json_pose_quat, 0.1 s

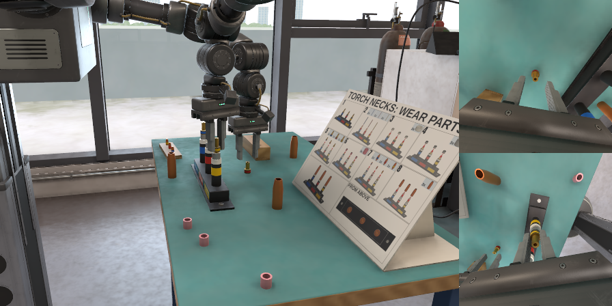R 420 -96 142, 0 0 -100, -91 -41 0, 19. L 549 61 58, 0 0 -100, -98 -19 0, 42. Base. Camera 239 -972 414, 23 92 -31, 97 -24 1
{"right": {"position": [0.420, -0.096, 0.142], "rotation": [0.001, 0.840, -0.542, 0.002], "gripper": 0.019}, "left": {"position": [0.549, 0.061, 0.058], "rotation": [0.000, -0.771, 0.637, -0.001], "gripper": 0.042}, "base": [0.000, 0.000, 0.000]}

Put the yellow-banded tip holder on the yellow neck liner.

{"right": {"position": [0.421, -0.098, 0.138], "rotation": [-0.003, 0.674, -0.738, 0.001], "gripper": 0.013}, "left": {"position": [0.549, 0.061, 0.059]}}
